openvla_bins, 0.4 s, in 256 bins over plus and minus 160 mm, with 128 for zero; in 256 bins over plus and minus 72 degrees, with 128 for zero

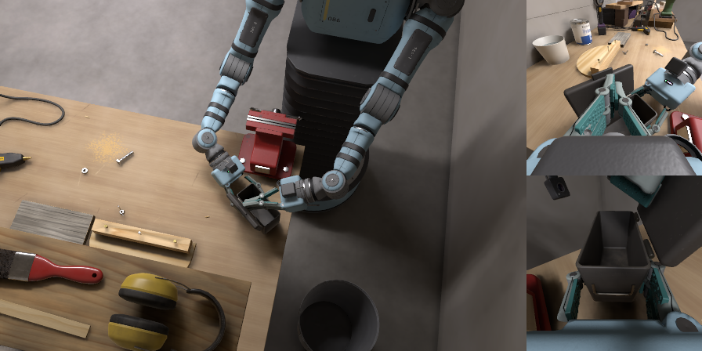R -28 83 1366, 60 79 9, -75 60 -26, 61. L -33 76 1263, -94 22 26, -12 -92 38, 0. Camera 1329, 1 -38 -93

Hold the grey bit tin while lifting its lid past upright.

128 128 128 128 128 128 163 128 128 128 128 128 128 0
